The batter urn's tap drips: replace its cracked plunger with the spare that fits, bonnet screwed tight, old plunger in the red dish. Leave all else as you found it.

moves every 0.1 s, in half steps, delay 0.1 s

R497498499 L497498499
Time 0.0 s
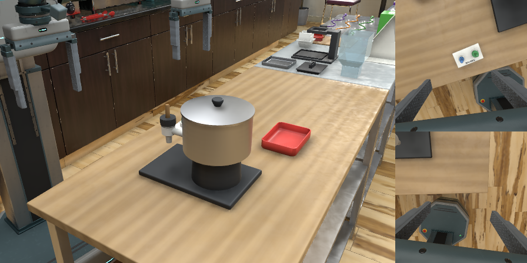C527 R412583455500600500432500426128e343521406 L494583545500600500433500426128e495527629

B502504494
B508515479
B514527462
L505502502 B518533453
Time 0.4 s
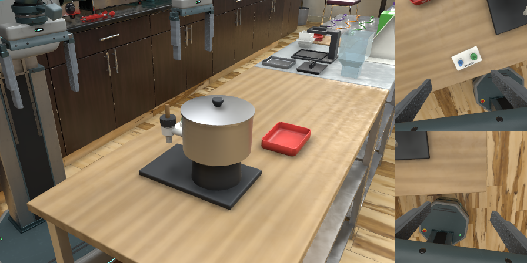C527 R411583453500600500429500429128e342521407 L496582539500600500430500429128e499527626

B516531456
B511521470
hold
R484496501
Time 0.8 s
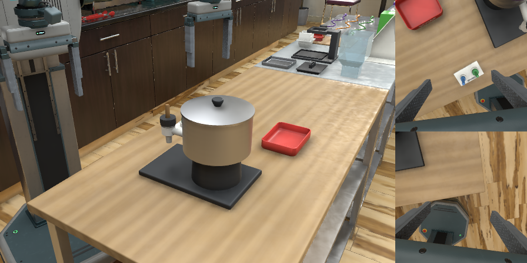C527 R413584451499600500422499437128e336522412 L507584527499600500422499437128e519527610

hold
hold
hold
hold
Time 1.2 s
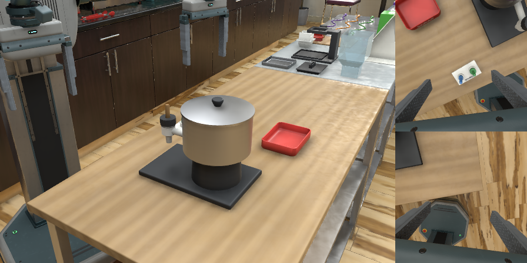C527 R410583450500600500422500437128e335521412 L504583527500600500422500437128e519526610

hold
hold
hold
hold
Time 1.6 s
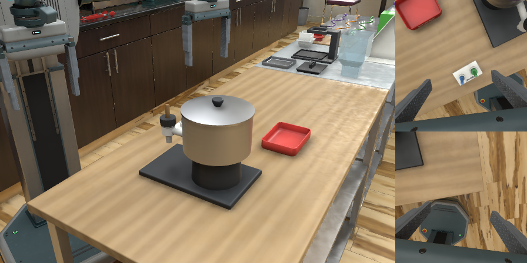C527 R411583450500600500422500437128e336522412 L505583527500600500422500437128e519527610

hold
hold
R519498506500510500460
R542498514500520500460
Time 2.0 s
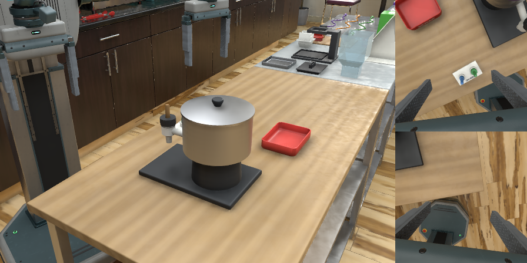C527 R411583450500600500422500437128e336522412 L505583527500600500422500437128e519526610

R568496523500532500460
R586496528500538500474
R595496531499542498500
R598496531499544498500
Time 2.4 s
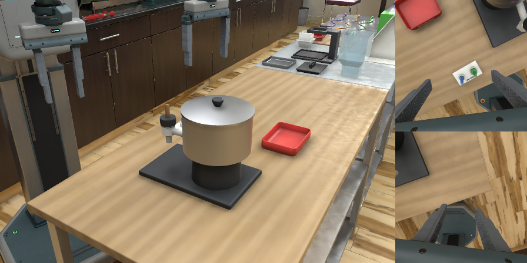C527 R423583454499600500412499453062e346521414 L505583527500600500422500437128e519526610

R598496531499546498500
R598496531499546498500e594490539
R598496531500546497500e592490543
R598496531500544497500
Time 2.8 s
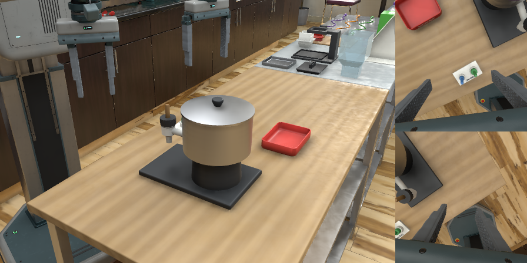C527 R441583460499600500402499478062e363520420 L505583527500600500422500437128e519526610

R598496531499544498500
R598494531499544498500
R598494531499544498500
R598494531499544498500
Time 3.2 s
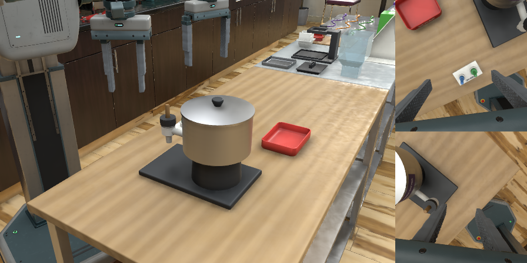C527 R458582465499600500400499505062e379518429 L505583527500600500422500437128e519526610

R595496531498544497500
R591496529498542497500
R576496525499536496500
R557496519500528497500
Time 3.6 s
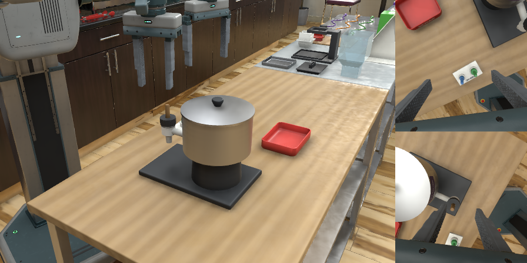C527 R474582470499600500405499530062e393518440 L505583527500600500422500437128e519526610

R532496511
R513498505499508498500
hold
hold
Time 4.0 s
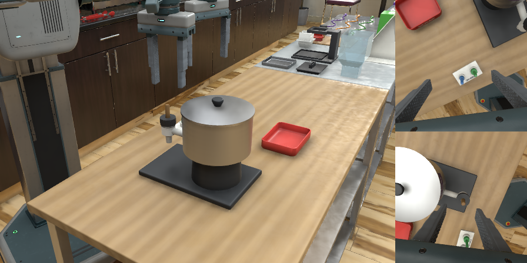C527 R481582472499600500408499539062e399518447 L505583527500600500422500437128e519526610

hold
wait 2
R494496499
hold
R494494499
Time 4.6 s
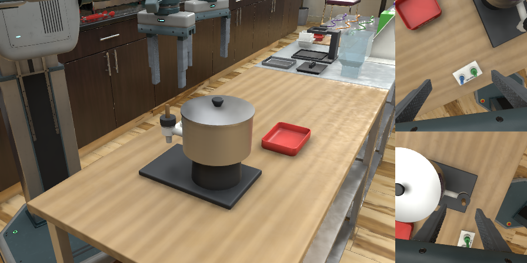C527 R481582472500600500408500539062e399518447 L505583527500600500422500437128e519526610

R496496501
hold
hold
R491520504
R486540508
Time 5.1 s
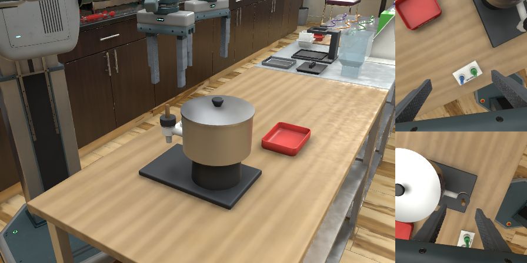C527 R480581472500600500408500539062e399517446 L505583527500600500422500437128e519526610

R486560505
R491564504
R495566503
R497566502
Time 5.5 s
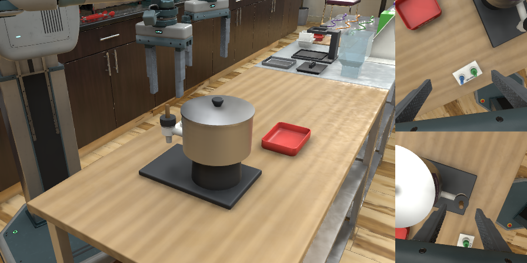C527 R479590473500600500408500539062e398522445 L505583527500600500422500437128e519526610

R497566500
R496564501
R496560501
R496550501
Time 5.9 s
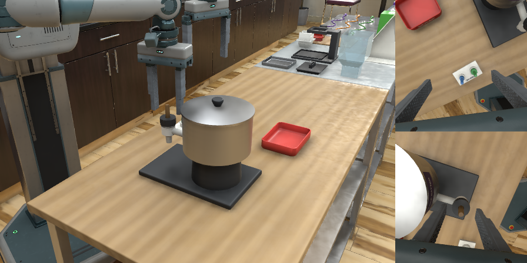C527 R479602473500600500408500539062e399529444 L505583527500600500422500437128e519526610

R498532501
hold
hold
R496498501500500500460
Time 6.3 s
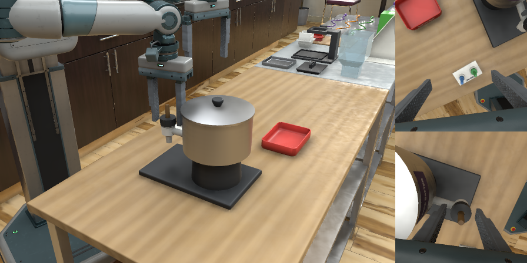C527 R479609473500600500408500539062e399533444 L505583527500600500422500437128e519526610

R496498501500500500460
R496498501500500500460
R496498501500500500490
R496498501500500500490
R496498501500500500490
hold
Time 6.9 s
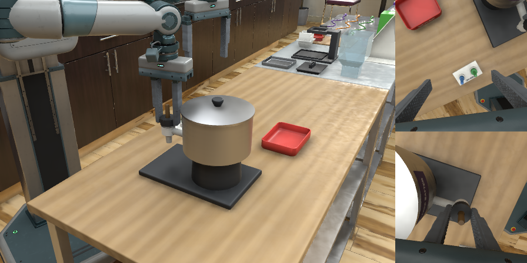C527 R479609473500600500408500539040e399533444 L505583527500600500422500437128e519526610

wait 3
R496498501500472500500
R496498501500442500500
R496498501500404500500
R497498502500380500500
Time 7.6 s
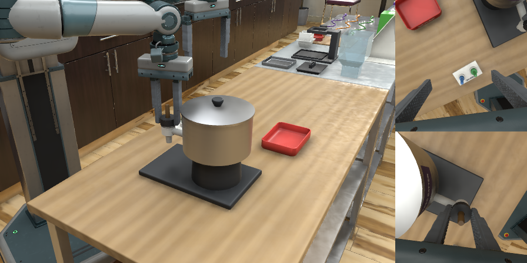C527 R479609473500600500402500521040e399533444 L505583527500600500422500437128e519526610

R497498502500366500500
R497496502500360500500
R497496502500360500500
R496496501500360500500
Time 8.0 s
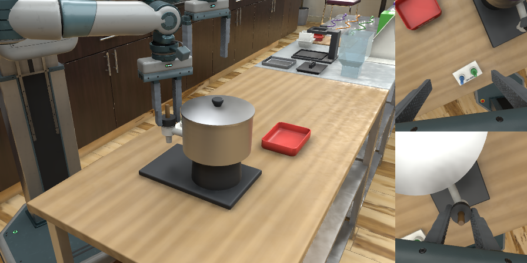C527 R479609473500600500416500446040e399534444 L505583527500600500422500437128e519526610

R497494502500360500500
R497494502500362500500
R497494502500378500500
R497492502500400500500
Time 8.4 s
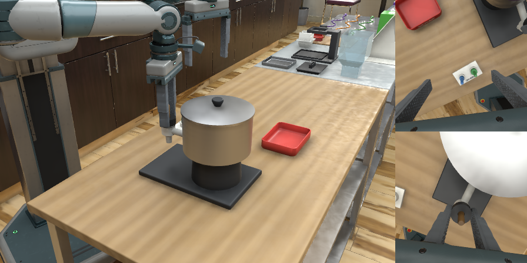C527 R479609473500600500482500402040e398534444 L505583527499600500422500437128e519526610

R497492502500436500500
hold
hold
hold
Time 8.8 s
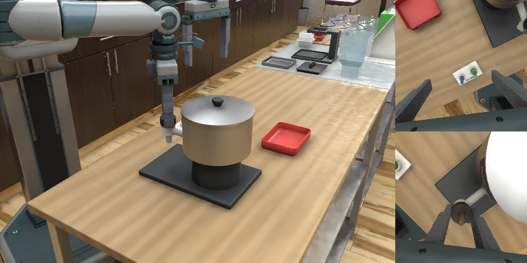C527 R479609473500600500518500402040e398534444 L505583527499600500422500437128e519526610

hold
R496494501500500500516
hold
hold
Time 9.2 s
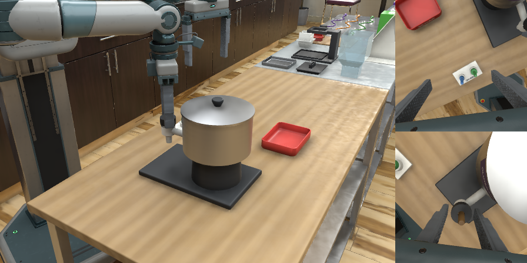C527 R479608473500600500518500402056e398534444 L505583527500600500422500437128e519526610

hold
R497500500500506500500
R497498500500536500500
R498498501500574500500
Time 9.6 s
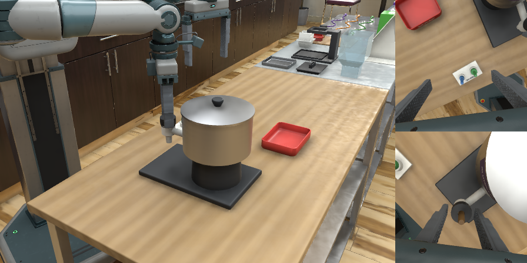C527 R479608473500600500516500401056e398534444 L505583527500600500422500437128e519526610

R497498502500608500500
R496498501500628500500
R497498500500636500500
R497498500500640500500
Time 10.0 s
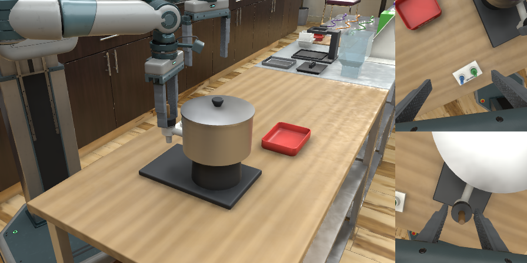C527 R479608473500600500455500411056e399534444 L505583527500600500422500437128e519526610

R497498500500640500500
R496498501500640500500
R496498501500640500500
R497498502500640500500
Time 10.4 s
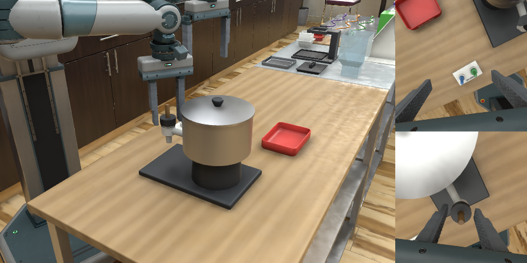C527 R479608473500600500404500472056e399534444 L505583527500600500422500437128e519526610

R498498501499640498500e501496504
R498498501499640498500
R497498500499640498500
R497498500502640499500
